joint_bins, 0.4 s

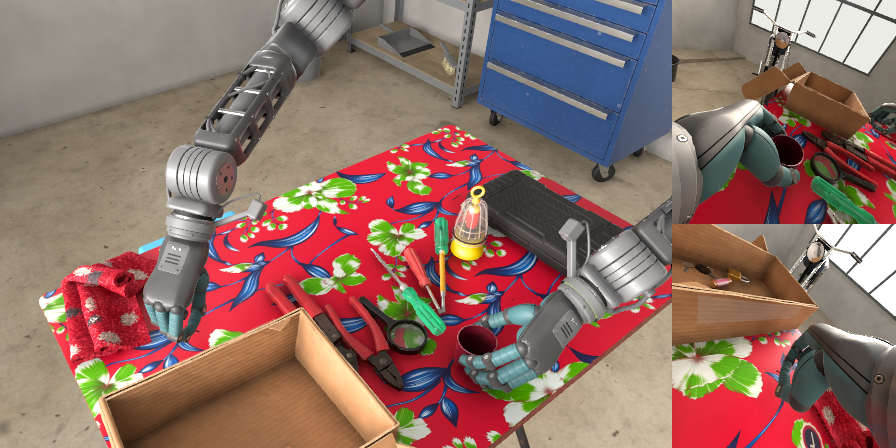R joints 31 36 -27 54 47 -37 -3, 653 -459 24, 6 1 -100, 100 -3 6, 0, tips 18 40 106, 20 51 108, 7 44 69, -10 41 61. L joints 22 9 -46 68 49 -18 36, 563 -79 35, 1 -81 -59, -100 -1 0, 44, tips 15 -15 124, 20 -72 125, 4 -75 125, -13 -71 122. Torso joints 398. Base. Camera 1099 -98 658, -74 -24 -63, -31 95 0

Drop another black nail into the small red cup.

128 128 128 129 127 127 129 1 127 130 127 128 127 127 128 129 127 128 128 127 128 128 128 128 128 128 128 78 128 128 128 128 128 128 128 128 128 128 128 128 128 128 128 128
